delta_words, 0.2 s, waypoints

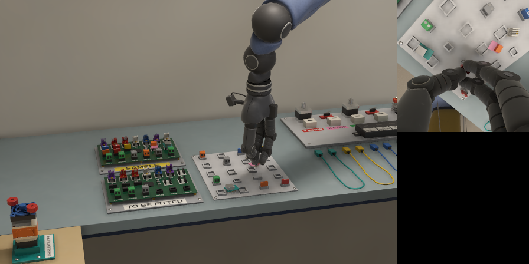R 141 707 1512, 0 100 5, 54 -5 84, 0, tips 0 -5 174, 15 9 177, -15 3 175. Base. Camera 774, 0 39 92, 100 1 0

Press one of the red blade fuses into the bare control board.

R left 31 up 11 near 6 tipaway 1 cw 17t500526484i500475486m500482490 B500500500
